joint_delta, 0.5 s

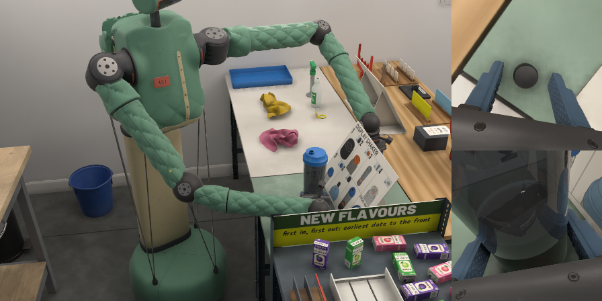R joints 42 -11 -55 53 -82 94 -95, 625 374 830, -76 55 -34, 59 81 0, 78. L joints 71 86 -106 95 -101 36 14, 625 740 818, 33 -1 -94, -2 -100 0, 52. Torso joints 793. Base. Camera 1849 -757 2074, -73 43 -53, 53 85 -4

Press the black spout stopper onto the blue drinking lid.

R500500500501499499500494 L500500500498502500498465 B500500500
